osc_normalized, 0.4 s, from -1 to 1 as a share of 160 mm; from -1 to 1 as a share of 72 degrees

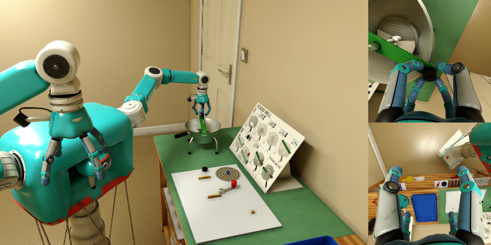R 411 -236 497, 0 0 -100, 0 100 0, 126, tips 0 -73 123, 72 0 123, 0 72 123, -72 0 123. L 70 803 163, 0 0 -100, -93 -37 0, 36, tips 0 25 123, 25 0 123, 0 -25 123, -24 0 123. Base. Camera 892 -527 830, -53 74 -42, 82 58 0

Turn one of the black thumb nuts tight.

[0.000, 0.000, 0.000, 0.000, 0.000, 0.000, -1.00, 0.000, 0.000, 0.000, 0.000, 0.000, 0.000, 0.000, 0.000, 0.000, 0.000, 0.000, 0.000, 0.000, 0.003, -0.002, 0.001, 0.001, 0.022, 0.52, 0.000, -0.032, 0.000, -0.026, 0.000, 0.000, 0.000, 0.029, -0.003, 0.029, 0.000, 0.000, 0.000, 0.000, 0.000]
